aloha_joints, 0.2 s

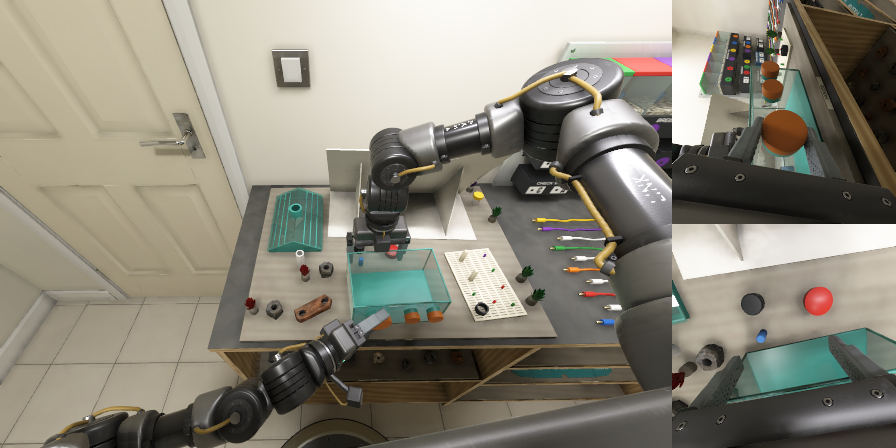R joints 96 20 -118 101 -64 1 -5, 506 -166 892, 0 0 -100, -9 -100 0, 110. L joints 20 19 -82 115 15 -27 101, 348 -131 889, 45 -87 -22, 3 26 -97, 52. Torso joints 771. Base. Head -9 49. Camera 128 -12 1464, 65 -10 -75, -15 -99 0
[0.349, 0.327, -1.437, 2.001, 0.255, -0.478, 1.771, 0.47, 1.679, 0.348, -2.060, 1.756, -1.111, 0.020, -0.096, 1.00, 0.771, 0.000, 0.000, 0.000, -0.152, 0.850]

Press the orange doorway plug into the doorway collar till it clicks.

[0.348, 0.326, -1.437, 1.996, 0.259, -0.470, 1.763, 0.56, 1.678, 0.349, -2.060, 1.760, -1.111, 0.019, -0.094, 1.00, 0.771, 0.000, 0.000, 0.000, -0.153, 0.850]
